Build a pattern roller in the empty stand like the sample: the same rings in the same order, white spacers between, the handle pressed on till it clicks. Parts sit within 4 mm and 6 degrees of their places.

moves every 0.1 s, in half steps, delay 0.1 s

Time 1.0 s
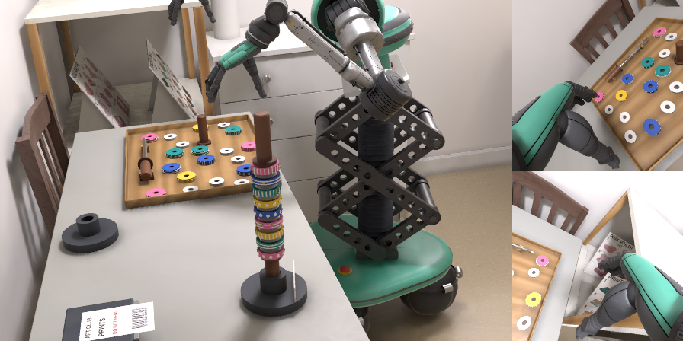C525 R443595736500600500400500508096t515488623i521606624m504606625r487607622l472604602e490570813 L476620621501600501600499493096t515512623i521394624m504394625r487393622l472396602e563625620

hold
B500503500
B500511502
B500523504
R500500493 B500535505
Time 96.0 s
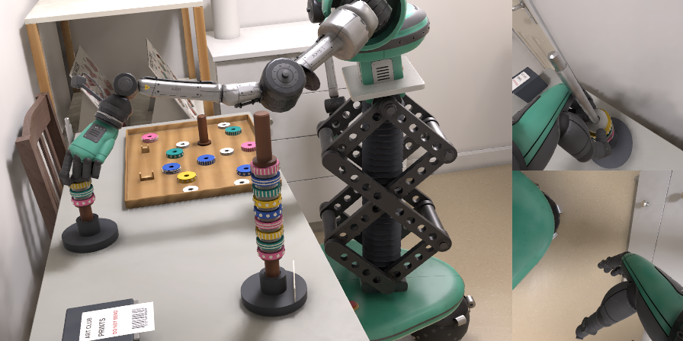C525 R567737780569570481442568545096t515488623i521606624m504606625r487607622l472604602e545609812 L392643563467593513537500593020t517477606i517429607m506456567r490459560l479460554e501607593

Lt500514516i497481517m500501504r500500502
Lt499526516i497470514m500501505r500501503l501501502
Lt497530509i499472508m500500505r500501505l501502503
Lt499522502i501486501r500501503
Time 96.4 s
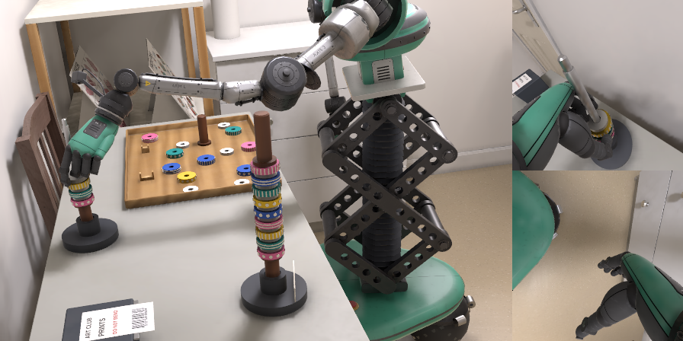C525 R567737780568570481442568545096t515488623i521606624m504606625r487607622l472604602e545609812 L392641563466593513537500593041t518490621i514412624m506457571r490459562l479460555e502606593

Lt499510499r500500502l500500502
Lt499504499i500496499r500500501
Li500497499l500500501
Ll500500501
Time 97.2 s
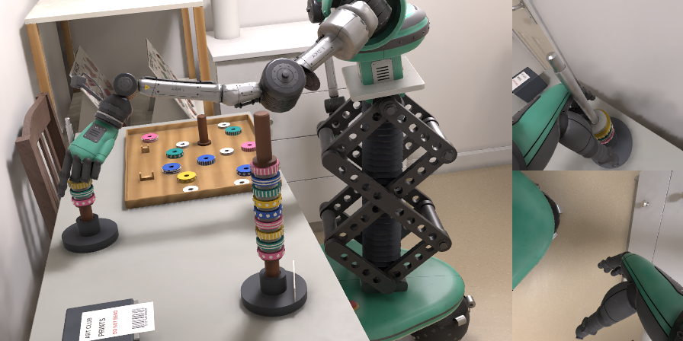C525 R567737780569570481442568545096t515488623i521606624m504606625r487607622l472604602e545609812 L392642563467593514537500593065t515507624i515398625m506456574r490460566l479461559e502607592

L588494474t500488500i500513500
L586496494500504500500t500494500i500512500
L570498523500506500500t500495500i500505500
L541506560501508498500t500498500i500502500
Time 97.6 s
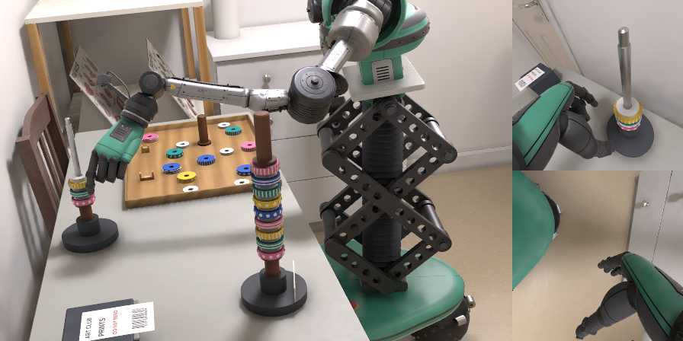C525 R567737780569570481442568545096t515488623i521606624m504606625r487607622l472604602e545609812 L408641559466593513537500593041t515492625i515415625m506456574r490460566l479461559e518610580

L517512590503510499500t500493500i500505500m500500498r500500499l500500499
L500516609503512499500t500499500i500502500m500501500r500500501l500500501
L494516614500512500500t500498500i500504500r499500500l501500500
L493516613500512500500t500501500i500499500m500500501r500500501l500500501e482520524
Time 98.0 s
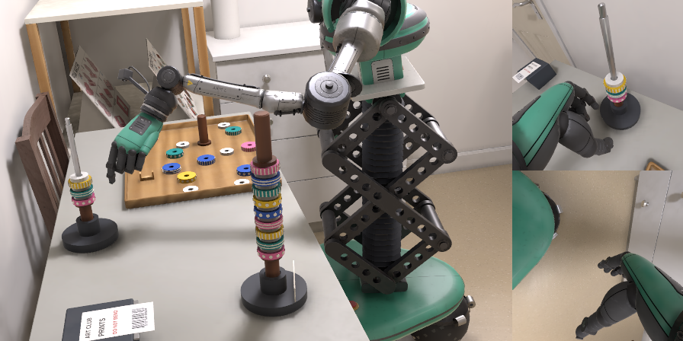C525 R567737780569570481442568545096t515488623i521606624m504606625r487607622l472604602e545609812 L413643575468593516543500590034t515487625i515420625m506456573r490460565l478461559e524613578

L492516615500512500500
L492514615500512500500i500498500
L494516616501512498500
L492516615501512498500
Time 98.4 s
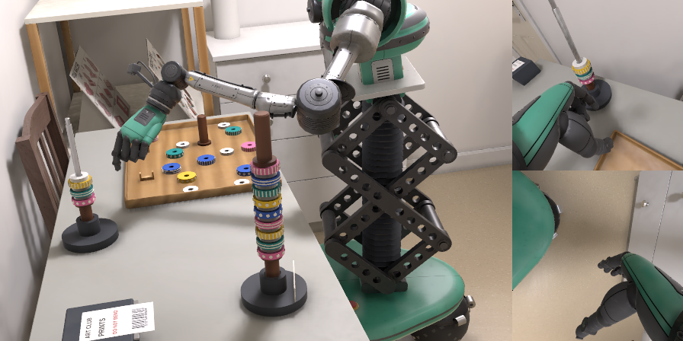C525 R567737780569570481442568545096t515488623i521606624m504606625r487607622l472604602e545609812 L412647598469593518550500586035t515488625i515419625m506456574r490460566l478461560e520618584

L492516615502512501500
L493516613500512500500e471518543
L493516613500512500500e468516546
L491516613500512500500e466516552
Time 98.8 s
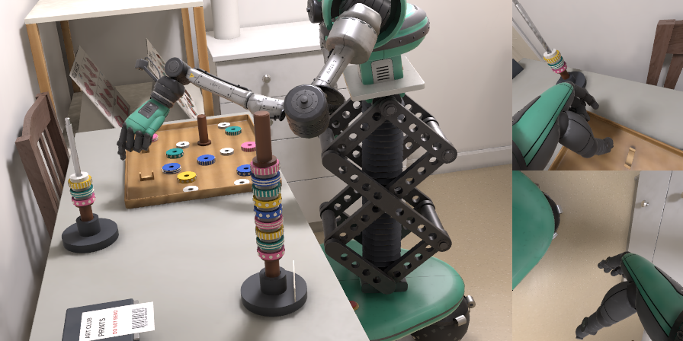C525 R567737780569570481442568545096t515488623i521606624m504606625r487607622l472604602e545609812 L411650622471593521557500582036t515488625i515418625m506456574r490460566l478461560e514623593

L492518615502512501500e469518557
L492516615500512500500e470512560
L492514615500512500500e469510563
L493514613500512500500e470508566
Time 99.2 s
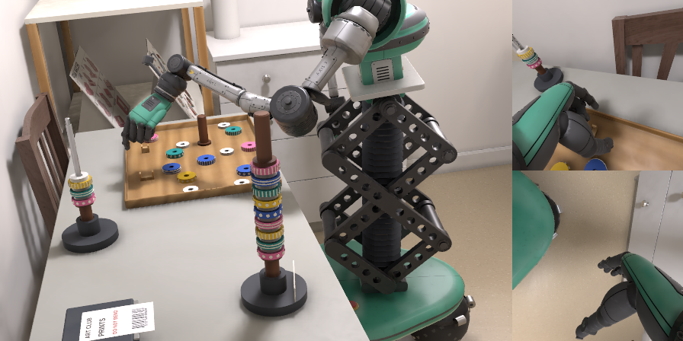C525 R567737780569570481442568545096t515488623i521606624m504606625r487607622l472604602e545609812 L409653645473593523564500577036t515488625i515418625m506456574r490460566l478461560e507626604

L493516613502512501500e472506567
L493516613502510501500e473500569
L492516615500510500500
L492516615500512500500
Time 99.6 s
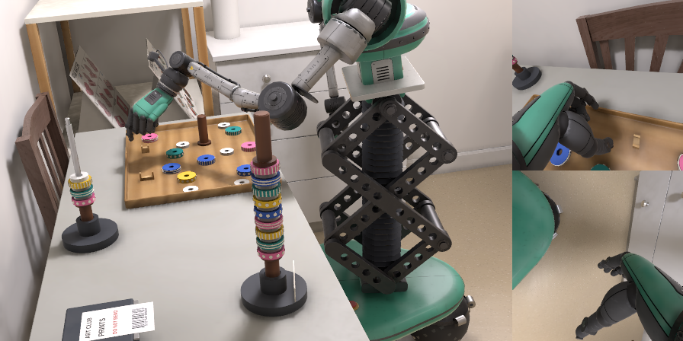C525 R567737780569570481442568545096t515488623i521606624m504606625r487607622l472604602e545609812 L408656668475593525570500571036t515488625i515418625m506456574r490460566l478461560e502627618

L492516615500512500500
L493522611500512500500
L494528608502512501500
L496536585501508503500
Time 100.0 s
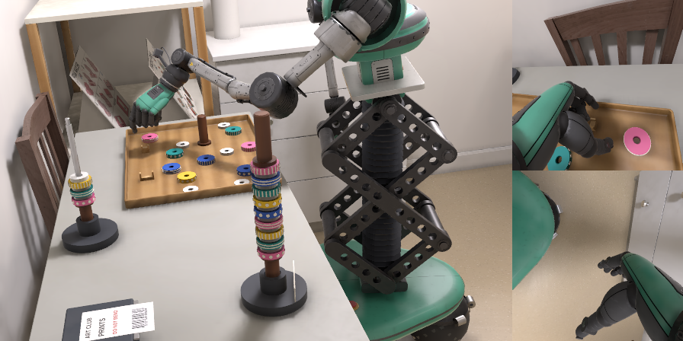C525 R567737780569570481442568545096t515488623i521606624m504606625r487607622l472604602e545609812 L406660692477594527576499565036t515488625i515418625m506456574r490460566l478461560e497625635

L497540554499504502500
L499532523500502500500
L500514506e497496503
hold
